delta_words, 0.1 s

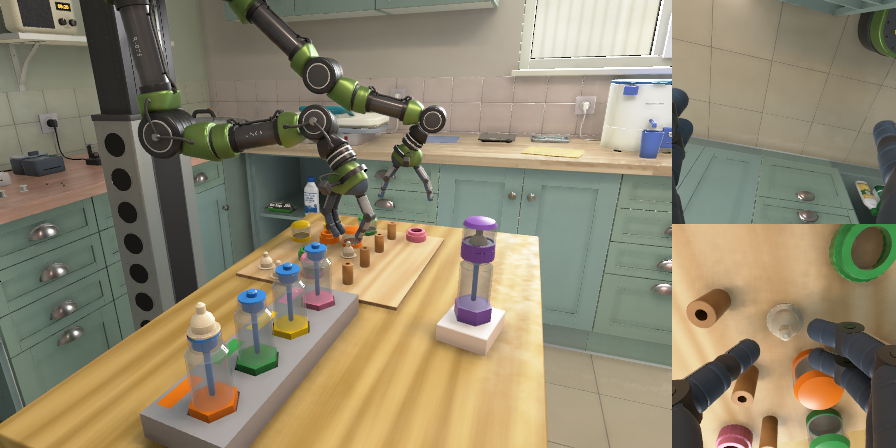R 19 336 904, 0 100 1, -82 -1 57, 34, tips 0 -26 145, 12 25 147, -12 25 146. L 203 367 1300, 0 100 0, -96 0 26, 126, tips 0 75 145, 12 -74 147, -12 -74 147. Base. Camera 1262, -1 33 94, 100 2 0

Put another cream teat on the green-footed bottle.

R right 1 down 20 near 1 tipaway 0 close 1t500500500i500500500m500500500 L right 0 B500500500
